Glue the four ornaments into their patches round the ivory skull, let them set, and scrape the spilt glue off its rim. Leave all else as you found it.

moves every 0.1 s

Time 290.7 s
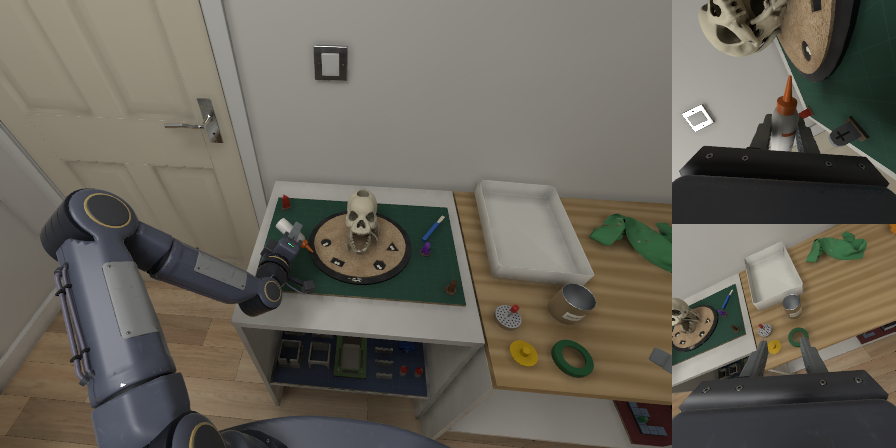C548 R619621294509569572594519471046e553532247 L472662388521520596455589491031e413590326 E506548

R458510535499479507500e511500495 L468498466499497467500
R459511532500481506500e513501494 L469499468497497467500
R458511530500481505500 L468499469496498468500
R458511528500482504500 L469500471495498468500
R457512528500483503500 L469502472493497467500
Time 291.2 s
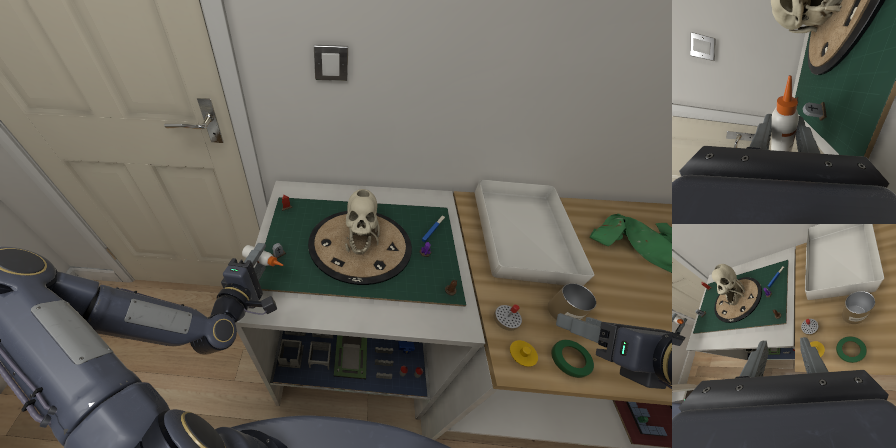C548 R596628312476570568596528505046e561532244 L455662371525513596516597483031e388598307 E506548

R458511527500484503500 L474502475492497469500
R457512526501484503500 L475503477491496469500
R458512524501486502500 L479503481490496469500
R458513523501487502500 L482503483489497469500
R457513523501488502500 L486503485489497469500
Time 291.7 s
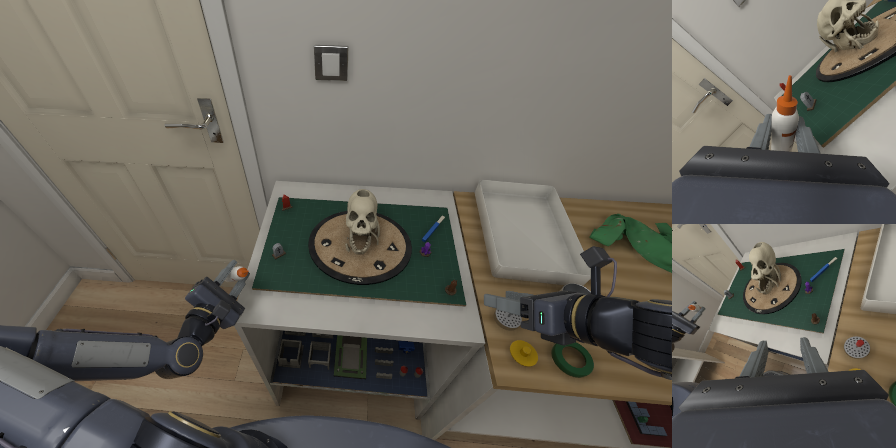C548 R571635326455568558589532532046e579535243 L443664360527515595568567470031e376601285 E506548

R457513522501488502500 L489503487488496470500
R457513522501489502500 L492503490488495470500
R456514522502490501500e546526528 L495502491488496470500
R456514521502491501500e540528535 L497502493489496473500
R455514521502492501500 L498502494490496477500
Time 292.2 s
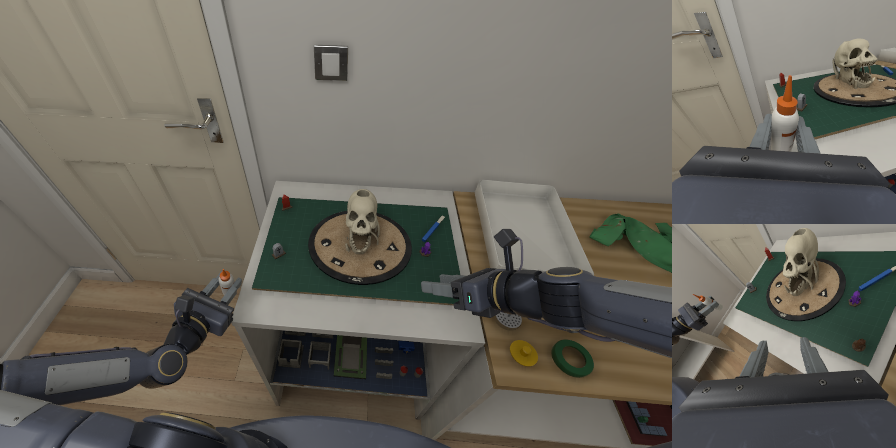C548 R546642338442565549580533550046e603548257 L440666355529521593594514468031e372602271 E506548

R455514522503493500500 L500501496493498484500
R455514521503494500500 L500500498496499491500
R455515521503495500500
R456515521503496500500 L500499499500500499500
R455514521503497499500
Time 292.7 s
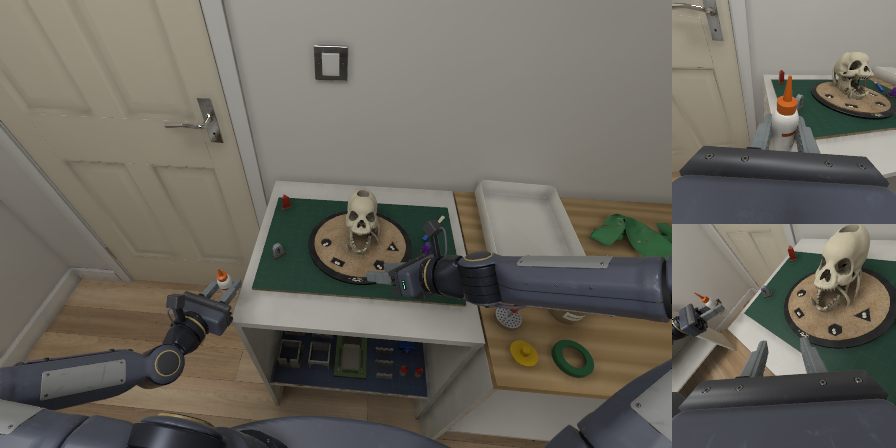C548 R520651350437562546574530560046e609564285 L440666354530522593595500469031e371603268 E506548

R456514520504498498500
R457514521504498498500
R456514522504499498500
R457513522505500498500
R457512522505501497500e465524537
